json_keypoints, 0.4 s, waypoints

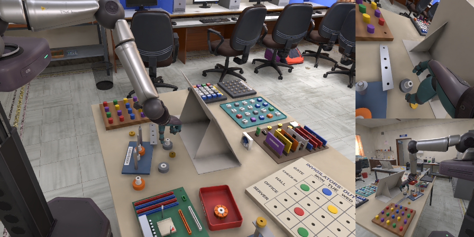R 577 119 64, 0 0 -100, 54 84 0, 64, tips 15 7 124, 24 86 126, 6 86 125, -10 40 66, -21 39 59. Camera 604 -729 749, 1 82 -57, 100 1 4
{"arm": {"points": [577.2, 118.2, 183.7, 554.9, 83.1, 63.6, 599.9, 154.0, 63.9], "thumb": [14.9, 7.4, 124.2], "index": [23.5, 86.2, 125.8], "middle": [5.9, 86.4, 125.2], "ring": [-9.9, 40.4, 65.8], "little": [-21.5, 38.9, 59.4]}}

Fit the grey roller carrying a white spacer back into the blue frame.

{"arm": {"points": [577.4, 118.5, 163.7, 557.2, 87.7, 43.7, 597.6, 149.3, 43.7], "thumb": [14.9, 13.4, 124.2], "index": [23.5, 82.2, 124.8], "middle": [6.0, 81.4, 125.1], "ring": [-9.9, 40.4, 65.4], "little": [-21.0, 39.0, 59.2]}}
